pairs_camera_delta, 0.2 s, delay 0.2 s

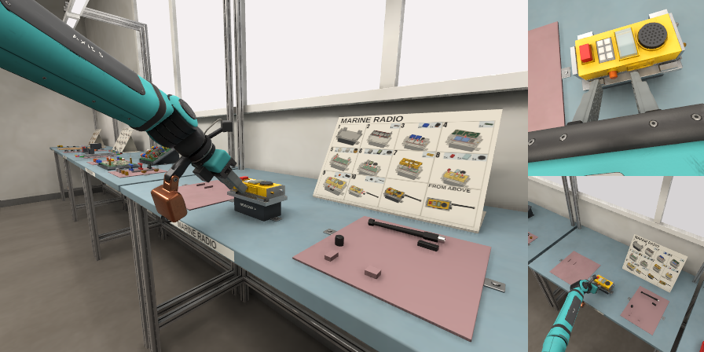R -73 25 624, 51 60 61, 69 15 -71, 41. Camera 216, -1 -98 -18

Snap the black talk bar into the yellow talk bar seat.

position x=+51 y=-16 z=-58 rotation rx=+17.7 ry=+21.5 rz=+21.3
